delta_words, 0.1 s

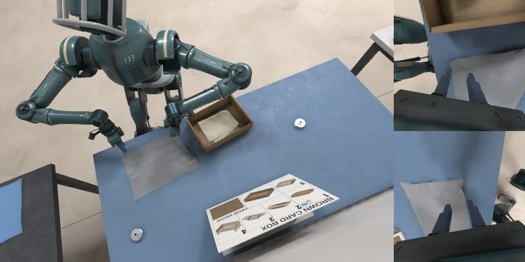R -477 923 357, 14 94 -30, -50 33 80, 34. L -219 914 430, -20 98 5, 14 8 -99, 34. Base. Camera 1776, -10 90 42, 99 11 0

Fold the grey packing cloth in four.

R right 6 up 11 away 3 tipaway 2 ccw 8 tipleft 3 L right 2 up 16 near 15 tipnear 2 cw 7 tipright 1 B500500500
